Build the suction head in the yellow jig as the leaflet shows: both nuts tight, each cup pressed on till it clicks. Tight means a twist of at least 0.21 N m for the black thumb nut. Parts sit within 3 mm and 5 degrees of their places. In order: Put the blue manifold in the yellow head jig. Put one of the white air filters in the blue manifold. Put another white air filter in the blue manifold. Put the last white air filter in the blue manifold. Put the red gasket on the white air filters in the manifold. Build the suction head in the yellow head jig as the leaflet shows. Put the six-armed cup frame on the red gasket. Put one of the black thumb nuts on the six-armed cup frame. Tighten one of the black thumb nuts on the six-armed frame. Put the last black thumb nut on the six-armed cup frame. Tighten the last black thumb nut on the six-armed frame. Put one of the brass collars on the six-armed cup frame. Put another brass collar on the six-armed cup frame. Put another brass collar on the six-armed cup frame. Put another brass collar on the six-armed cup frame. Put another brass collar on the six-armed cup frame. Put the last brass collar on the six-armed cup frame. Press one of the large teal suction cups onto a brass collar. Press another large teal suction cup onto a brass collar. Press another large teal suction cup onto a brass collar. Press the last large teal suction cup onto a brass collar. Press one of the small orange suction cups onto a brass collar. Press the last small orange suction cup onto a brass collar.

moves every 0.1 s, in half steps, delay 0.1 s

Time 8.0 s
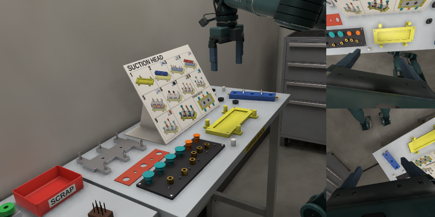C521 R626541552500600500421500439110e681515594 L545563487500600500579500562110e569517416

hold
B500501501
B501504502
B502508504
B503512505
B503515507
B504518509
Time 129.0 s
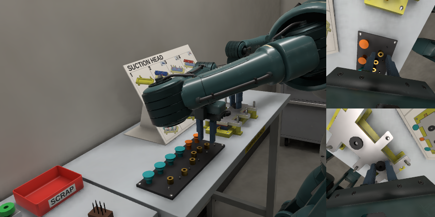C521 R559609515500600500468500595027e615557564 L523614456500600500582500443030e495554386

R500500500499606498500
R500500500499606498500
R500500500500606500500
R500500500500606500500
R500500500500604500500
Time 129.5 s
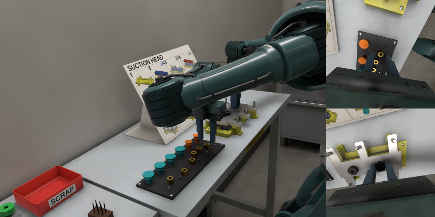C521 R559609515500600500556500583027e616560563 L523614456500600500582500443030e495554386

R500498500500606500500
R500498500499606498500
R500498500499606498500
R500498500501606497500e498512494
R500498500501598497515
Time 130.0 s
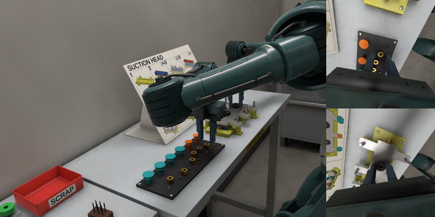C521 R559609515500600500599500487027e617566561 L523614456500600500582500443030e495554386

R500498500500564500511
R502500499500516500500
R502502499500460500500
R500502500500414500500
R500500500500394500500
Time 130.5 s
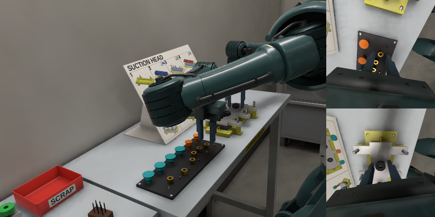C521 R559609515500600500596500472038e617567561 L523614456500600500582500443030e495554386

R500500500500390500500
R500500500500392500500
R500500500500392500500
R500498500500390500500
R500500500500390500500
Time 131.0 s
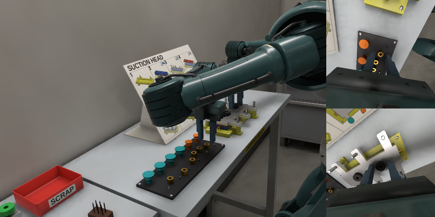C521 R559609515501600500573500569038e616562563 L523614456500600500582500443030e495554386

R500500500498392501500
R500500500498392501500e498478507
R500500500500392500500
R500500500500390500500
R500500500500392500500
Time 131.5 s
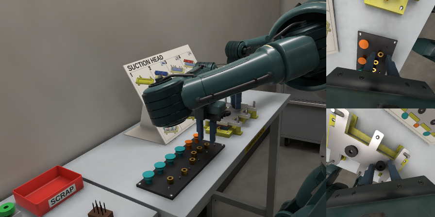C521 R559609515501600500477500597038e615557564 L523614456500600500582500443030e495554386

R500500500498392501500
R500500500498392501500
R501500502501392502500
R500500500500392500500
R499500498500390500500
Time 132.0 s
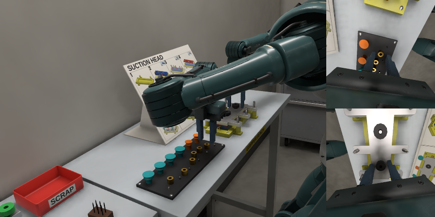C521 R559609515500600500404500530038e615554565 L523614456500600500582500443030e495554386

R500500500498392501500
R500500500498392501500e499480504
R500500500500392500500
R500498500500390500500
R500500500500392500500
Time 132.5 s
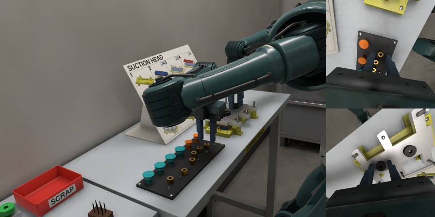C521 R559609515501600500426500432038e614549566 L523614456500600500582500443030e495554386

R500500500500392500500
R500500500500392500500
R500500500500392500500
R500500500500392500500
R500500500498398501462
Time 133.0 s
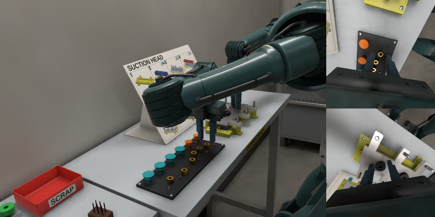C521 R559609515501600500521500402038e613547566 L523614456500600500582500443030e495554386

R500500500498440501500
R500502500
R500502500
hold
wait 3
R500502500500544500500
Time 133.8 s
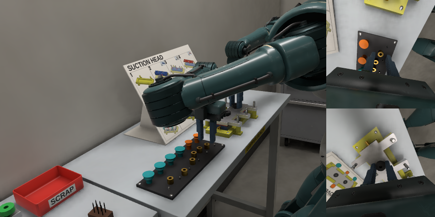C521 R559609515501600499555499416026e613546566 L523614456500600500582500443030e495554386

R500502500502586499500e500504500
R500502500502600499500
R500502500500602500500
R500502500500602500500
R500502500500602500500
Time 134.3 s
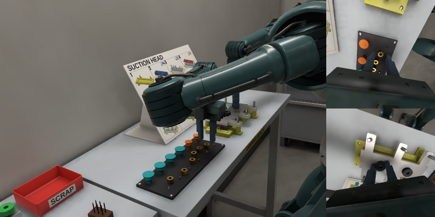C521 R559609515500600500478500402026e614547566 L523614456500600500582500443030e495554386

R500502500500602500500
R500502500500602500500
R500502500499602498500e499506498
R500502500499602498500
R500500500500602500500
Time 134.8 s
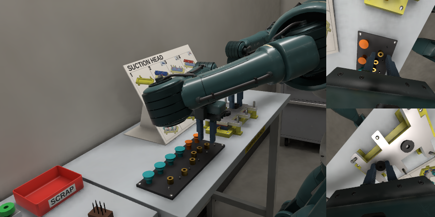C521 R559609515500600499407500464026e614550565 L523614456500600500582500443030e495554386

R500500500502602499500
R500500500501602497500
R500500500500602500500
R500500500500602500500
R500500500500602500500
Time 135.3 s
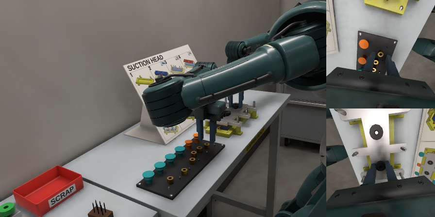C521 R559609515500600500418500557026e615554565 L523614456500600500582500443030e495554386

R500500500500602500500
R500500500500598500500
R500500500500582500500e502504499
R500500500500562500500
R500500500500554500500
